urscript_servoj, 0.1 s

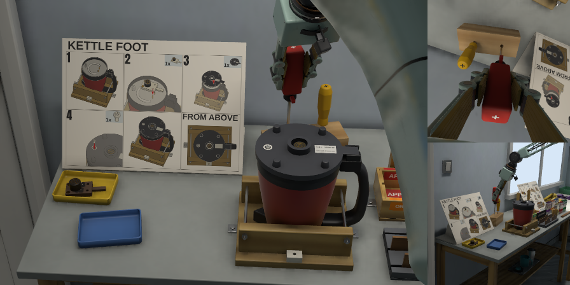R joints -12 57 63 2 36 -3, 1142 244 231, 40 10 -91, -24 97 0, 41. Torso joints 165. Camera -153 308 1007, 80 7 -59, 7 -100 -1
servoj([-0.2106, 0.9884, 1.1013, 0.0282, 0.6227, -0.0544])
rq_move(195)
set_torso([0.165])

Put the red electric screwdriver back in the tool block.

servoj([-0.2102, 0.9974, 1.1093, 0.0364, 0.6052, -0.0600])
rq_move(209)
